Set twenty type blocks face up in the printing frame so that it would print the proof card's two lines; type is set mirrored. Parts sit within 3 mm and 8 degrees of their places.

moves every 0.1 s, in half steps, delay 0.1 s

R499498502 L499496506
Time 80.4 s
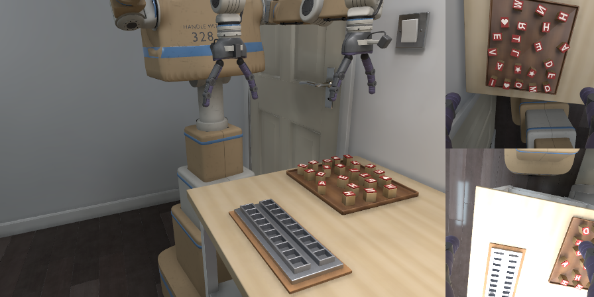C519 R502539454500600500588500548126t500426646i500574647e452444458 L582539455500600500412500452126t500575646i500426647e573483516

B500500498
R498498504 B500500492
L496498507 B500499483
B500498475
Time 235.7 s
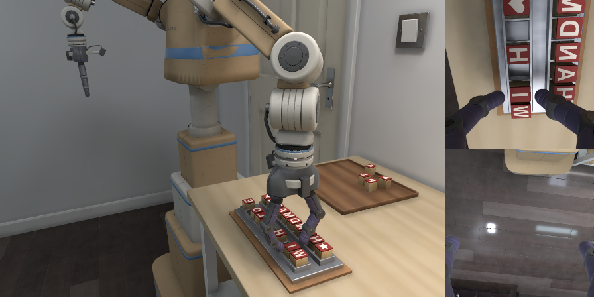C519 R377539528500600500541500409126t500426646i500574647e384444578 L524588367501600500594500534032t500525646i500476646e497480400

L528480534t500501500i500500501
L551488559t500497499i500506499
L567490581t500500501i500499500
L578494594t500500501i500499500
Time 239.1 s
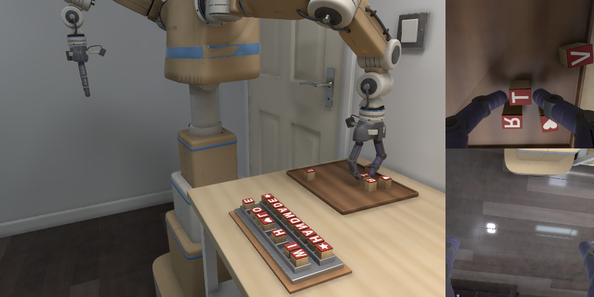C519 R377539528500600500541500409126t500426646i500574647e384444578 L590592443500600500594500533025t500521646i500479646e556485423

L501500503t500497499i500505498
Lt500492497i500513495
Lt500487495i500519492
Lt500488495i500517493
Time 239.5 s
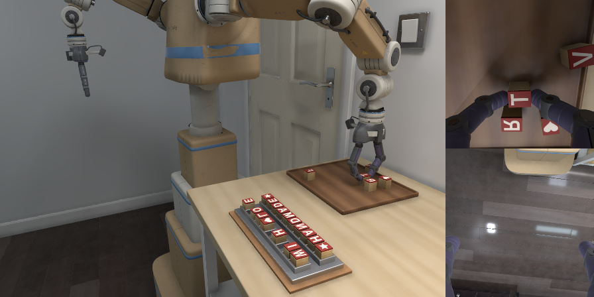C519 R377539528500600500541500409126t500426646i500574647e384444578 L590593443500600500594500533020t500518646i500482646e556486423

L501494503i500517494
L501480503
L501464503
L502450501i500518493
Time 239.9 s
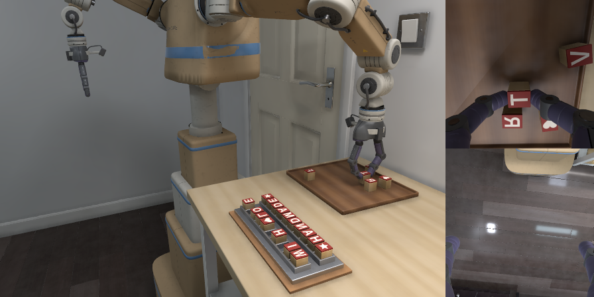C519 R377539528500600500541500409126t500426646i500574647e384444578 L590591443500600500594500533019t500517645i500482646e556485423

L500446500500502500500
L490456493500514500500
L479470480499530502500
L462482460499552502500
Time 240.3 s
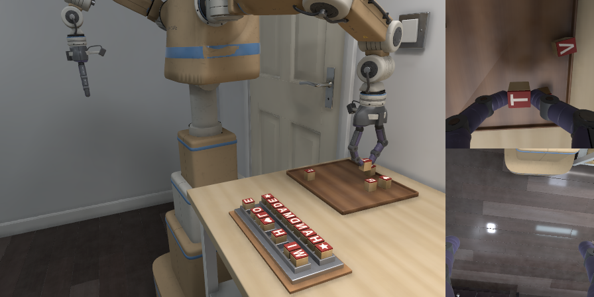C519 R377539528500600500541500409126t500426646i500574647e384444577 L589581442501600500596499527019t500517645i500482646e552482419

L448488447500570500500t500489496i500517494
L438492437500582500500
L433496432499588502500
L436498432499588502500e418508463
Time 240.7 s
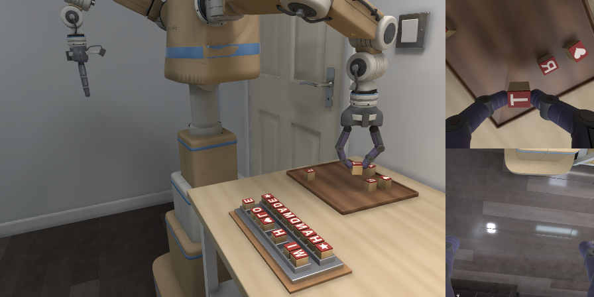C519 R377539528500600500541500409126t500426646i500574647e384444577 L577579430500600500597500475019t500517645i500482646e539481410

L437498434500588500500t500490496i500516494
L434498435500590500500
L432498430499592502500
L432498430499590502500
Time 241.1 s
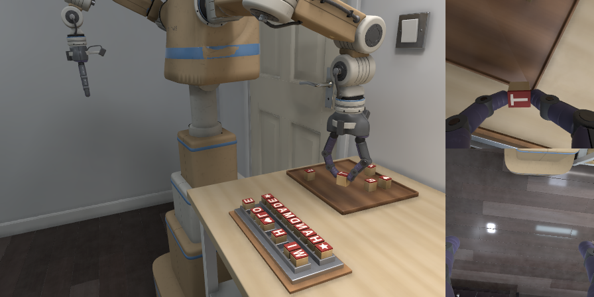C519 R377539528500600500541500409126t500426646i500574647e384444578 L563579415500600500562500421019t500517645i500482646e522483402

L434498431499590502500
L434496431498590499500
L434496431498592499500
L433496432499590502500
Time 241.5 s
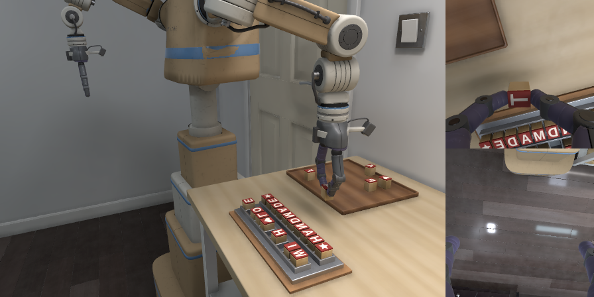C519 R377539528500600500541500409126t500426646i500574647e384444578 L549579400501600500500500400019t500517645i500482646e505484400

L433498432499588502500
L434500431497590501500
L435502433497588501500
L437506434500586500500
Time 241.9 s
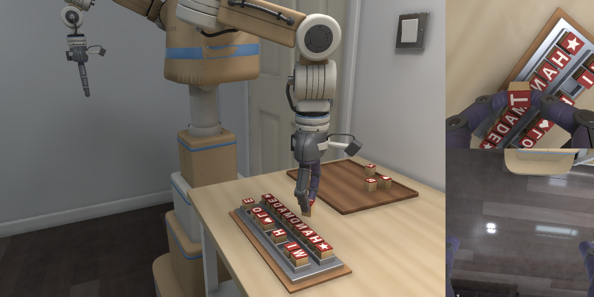C519 R377539528500600500541500409126t500426646i500574647e384444578 L535580385500600500439500421019t500517645i500482646e492485401

L442508441500578500500
L454506454497562501500
L471504469497542501500
L487500486497520501500
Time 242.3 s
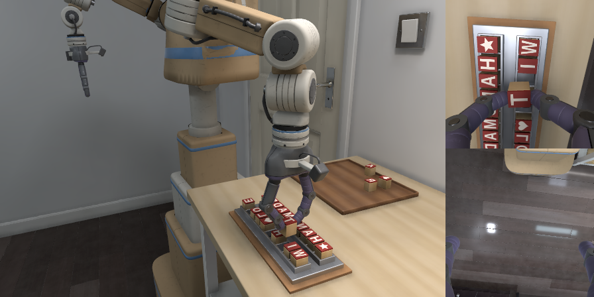C519 R377539528500600500541500409126t500426646i500574647e384444578 L523582373500600500408500461019t500517645i500482646e486488402

hold
hold
L501496503500500500500
hold
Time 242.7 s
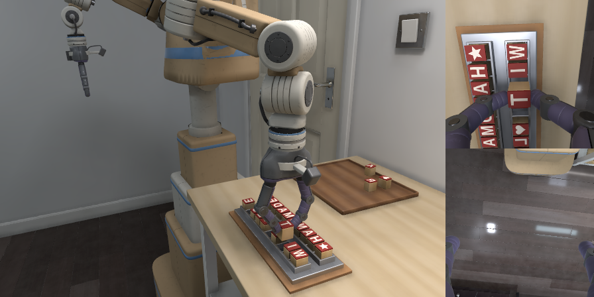C519 R377539528500600500541500409126t500426646i500574647e384444578 L522582372500600500406500466019t500517645i500482646e486489402

L503502504
L504510505500498500500
L503518504
L500522504
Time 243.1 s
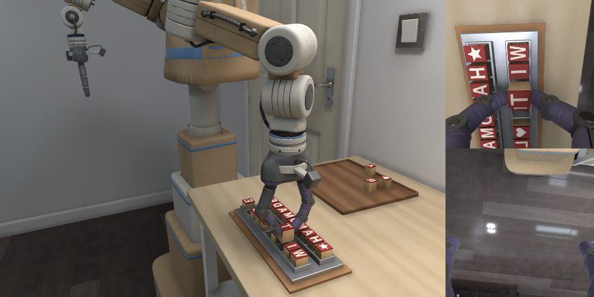C519 R377539528500600500541500409126t500426646i500574647e384444578 L523584372500600500406500465019t500517645i500482646e486489402

L501522503
L501518503
L501514503t500495498i500508497
L501508503t500499500i500501500
